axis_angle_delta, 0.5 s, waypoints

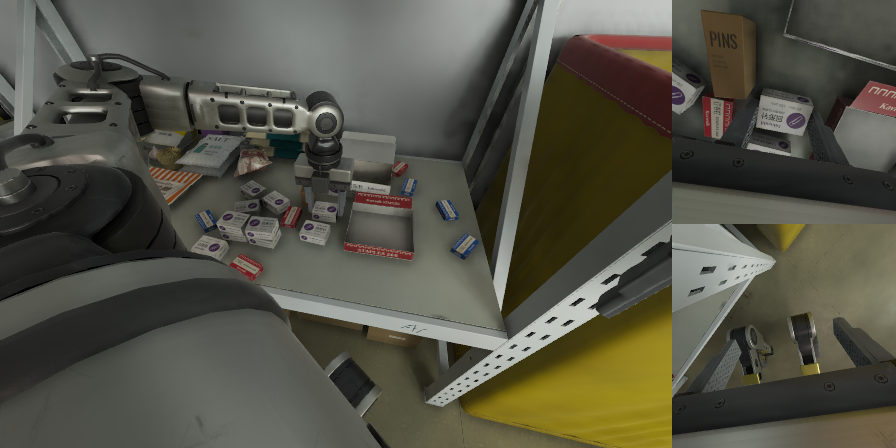R 330 -87 728, 0 0 -100, 0 -100 0, 110. L 370 383 537, 0 0 -100, 58 -81 0, 57. Base. Head 47 46. Camera 95 59 921, 48 51 -72, 73 -69 0

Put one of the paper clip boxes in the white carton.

left position: 0.0 0.0 1.8; gripper: 5.1
base: 0.0 0.0 0.0
